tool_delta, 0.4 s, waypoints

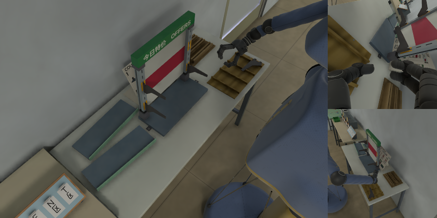R 363 1270 1280, -77 51 -39, -62 -75 24, 38, tips 0 -31 158, 15 30 160, -15 30 160. Base. Camera 1399, -1 81 58, 100 1 0

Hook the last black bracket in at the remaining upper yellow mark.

R474450439528466531499t500500500i500500500m500500500 B500500500
